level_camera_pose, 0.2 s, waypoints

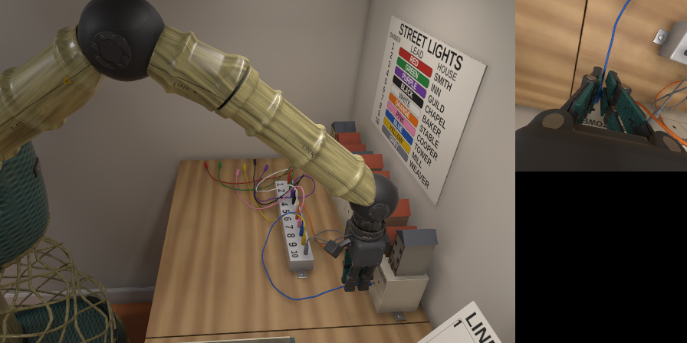R 220 636 533, 3 100 2, -7 -2 100, 10. Base. Camera 718, 1 55 83, 100 -1 0
R555659383503600502493498600010 B500500500

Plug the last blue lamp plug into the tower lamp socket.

R556659384503600502493498600000
